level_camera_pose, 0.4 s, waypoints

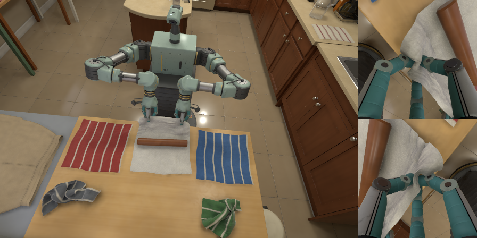R -109 929 647, -3 90 -43, 7 43 90, 0, tips 0 -11 146, 5 3 143, -5 3 143. L 82 929 632, -4 90 -43, -7 -43 -90, 0, tips 0 9 144, 5 -4 142, -5 -5 142. Base. Camera 1848, 6 82 58, 100 -7 0
R473732412497590457507543590000t500500500i500500500m500500500 L521732408496590457493457410000t500500500i500500500m500500500 B500500500

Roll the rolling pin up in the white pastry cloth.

R472723401498595470507530595021t500523485i476486480m525486479 L520723397498595470493470405014t500482488i479513482m520514483
